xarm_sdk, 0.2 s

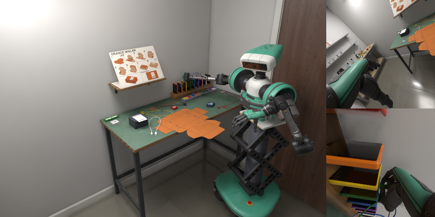R 192 -881 1013, -74 -42 -52, 38 -91 18, 0, tips 12 39 103, 18 58 108, 6 45 63, -10 44 56, -22 42 51. L 369 344 1128, 24 -14 -96, -84 46 -27, 96, tips 15 12 123, 21 -106 124, 4 -106 125, -13 -107 122, -28 -104 102. Base. Camera 1075 1281 1763, -24 -88 -42, -96 28 -4
right.set_servo_cartesian([191.8, -881.3, 1012.9, 161.0, 56.4, 7.1])
right.set_gripper_position(0)
right.move_thumb(11.7, 39.3, 103.5)
right.move_index(18.3, 58.4, 107.5)
right.move_middle(6.5, 44.8, 62.8)
right.move_ring(-10.1, 43.5, 56.3)
right.move_little(-21.7, 41.9, 50.7)
left.set_servo_cartesian([368.6, 344.2, 1128.3, -164.1, -0.3, -118.7])
left.set_gripper_position(850)
left.move_thumb(15.1, 12.0, 123.1)
left.move_index(21.1, -105.7, 124.2)
left.move_middle(4.0, -106.2, 125.3)
left.move_ring(-12.5, -106.9, 121.5)
left.move_little(-28.1, -104.4, 102.2)
base.move(0.0, 0.0, 0.0)

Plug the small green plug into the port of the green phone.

right.set_servo_cartesian([191.2, -882.5, 999.9, 160.8, 56.5, 6.9])
right.set_gripper_position(2)
right.move_thumb(21.9, 61.5, 88.1)
right.move_index(24.5, 33.9, 90.0)
right.move_middle(6.5, 44.8, 62.7)
right.move_ring(-10.3, 42.6, 55.6)
right.move_little(-21.3, 41.9, 50.6)
left.set_servo_cartesian([369.7, 341.4, 1128.8, -164.3, -0.2, -118.7])
base.move(0.0, 0.2, 0.0)
